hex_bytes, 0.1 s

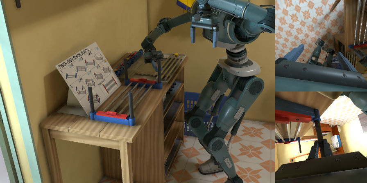R 88 664 1733, 28 50 -82, 95 0 32, 18. L 285 432 1444, 1 100 0, -70 0 72, 110. Base. Camera 784, -2 42 91, 100 5 0

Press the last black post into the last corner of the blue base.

838800820800800800E9F800800800800800800000800800800
